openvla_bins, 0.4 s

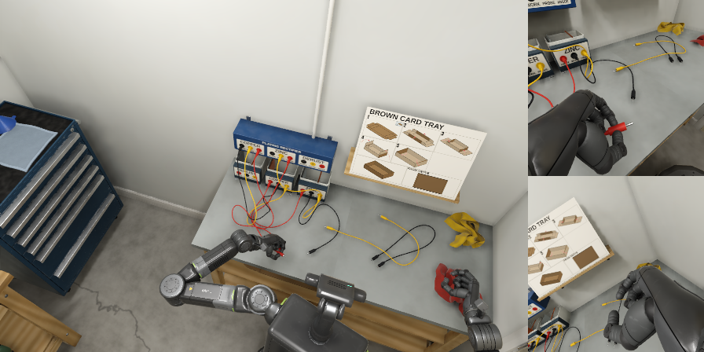R 602 327 1279, -53 -34 78, 81 -47 34, 9, tips 17 29 106, 18 64 108, 6 43 74, -10 40 66, -22 39 59. L 71 334 1651, 45 76 48, -59 65 -47, 1, tips 19 -35 106, 19 -57 107, 7 -45 63, -10 -43 56, -22 -42 51. Base. Camera 1602, -1 -59 -81

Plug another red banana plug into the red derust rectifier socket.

128 128 128 128 128 128 25 128 128 128 128 128 128 128 128 128 128 128 128 128 128 128 144 133 125 128 128 128 1 127 135 133 127 122 132 128 127 127 128 128 128 128 128 127 128 128 128
